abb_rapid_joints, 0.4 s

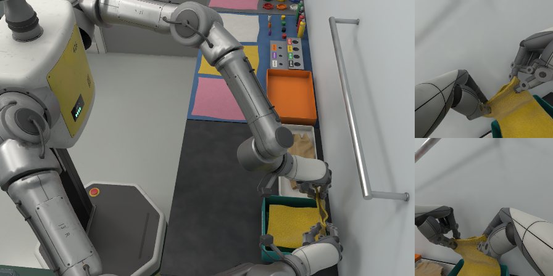R joints 44 59 -64 79 27 16 96, 776 -260 165, 24 83 -51, 93 -4 37, 0, tips 17 42 134, 18 59 135, 7 48 68, -11 46 61. L joints 109 0 -119 50 -116 48 -80, 776 -172 171, 38 2 -92, -92 1 -38, 0, tips 17 -39 135, 18 -56 136, 7 -49 68, -11 -47 60. Torso joints 702. Base. Camera 525 -720 1036, -5 64 -77, 100 7 0
T_ROB_R: MoveAbsJ [44.2,58.5,-63.7,79.1,26.6,15.6,96.5], vmax, fine, tool0;
T_ROB_R: g_MoveTo 0.0;
T_ROB_R: Set_thumb [17.1,41.8,133.7];
T_ROB_R: Set_index [17.6,59.0,135.1];
T_ROB_R: Set_middle [7.3,48.2,67.5];
T_ROB_R: Set_ring [-11.0,46.1,60.5];
T_ROB_L: MoveAbsJ [108.5,-0.1,-119.4,50.5,-116.0,48.3,-79.8], vmax, fine, tool0;
T_ROB_L: g_MoveTo 0.0;
T_ROB_L: Set_thumb [16.5,-39.0,135.3];
T_ROB_L: Set_index [18.0,-55.9,135.8];
T_ROB_L: Set_middle [6.9,-48.7,67.5];
T_ROB_L: Set_ring [-10.8,-46.8,60.3];
Set_torso [701.9];
Set_base [0.0,0.0,0.0];

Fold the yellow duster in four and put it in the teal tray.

T_ROB_R: MoveAbsJ [35.7,57.5,-54.5,84.5,24.8,11.7,90.9], vmax, fine, tool0;
T_ROB_R: Set_thumb [18.0,57.3,128.0];
T_ROB_R: Set_index [20.3,43.1,128.5];
T_ROB_R: Set_middle [7.2,48.2,67.4];
T_ROB_R: Set_ring [-11.0,45.7,60.4];
T_ROB_L: MoveAbsJ [108.3,0.6,-117.7,58.3,-125.5,52.2,-70.6], vmax, fine, tool0;
T_ROB_L: Set_thumb [18.5,-59.8,128.3];
T_ROB_L: Set_index [20.8,-36.7,128.0];
T_ROB_L: Set_middle [6.9,-49.0,67.6];
T_ROB_L: Set_ring [-10.8,-46.1,60.6];
Set_base [0.2,-0.1,0.0];
